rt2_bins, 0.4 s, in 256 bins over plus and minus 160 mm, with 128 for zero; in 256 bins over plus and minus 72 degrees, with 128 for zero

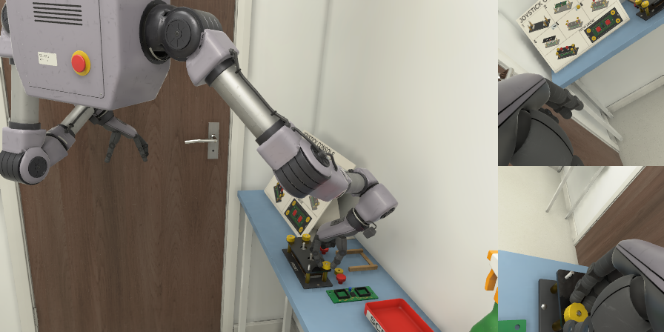R 282 -508 865, 0 0 -100, -9 100 0, 17, tips 15 31 124, 22 63 125, 5 63 125, -12 42 56, -28 40 51. L 320 190 1019, 0 0 -100, -70 72 0, 96, tips 15 12 123, 26 -105 124, 5 -106 125, -16 -106 122, -40 -102 103. Base. Camera -721 -684 1484, 87 37 -34, 41 -91 6

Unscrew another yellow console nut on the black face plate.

0 128 128 128 128 128 128 244 128 115 132 129 135 130 128 135 131 128 128 128 128 128 128 128 128 128 128 128 128 0 128 128 128 128 128 128 128 128 128 128 128 128 128 128 128 128 128 128
